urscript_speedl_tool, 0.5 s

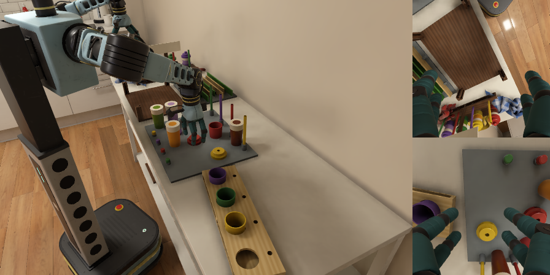R -69 559 859, 0 100 -1, -42 1 91, 59, tips 19 -38 131, 19 38 131, -19 38 131, -19 -37 131. L -410 360 1415, 0 100 5, -100 0 8, 112, tips 19 66 131, 19 -66 131, -19 -66 131, -19 66 131. Base. Camera 707, -3 55 83, 100 5 0

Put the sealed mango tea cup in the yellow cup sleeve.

speedl(in_tool([0.035, 0.226, -0.012, 0.00, 0.00, 0.00]), a=5) # right
rq_move(118) # right
set_thumb([0.000, 0.000, 0.000]) # right
set_index([0.000, 0.000, 0.000]) # right
set_middle([0.000, 0.000, 0.000]) # right
set_ring([0.000, 0.000, 0.000]) # right
speedl(in_tool([0.000, 0.000, 0.000, 0.00, 0.00, 0.00]), a=5) # left
rq_move(0) # left
set_thumb([0.000, 0.000, 0.000]) # left
set_index([0.000, 0.000, 0.000]) # left
set_middle([0.000, 0.000, 0.000]) # left
set_ring([0.000, 0.000, 0.000]) # left
set_base([0.000, 0.000, 0.000])
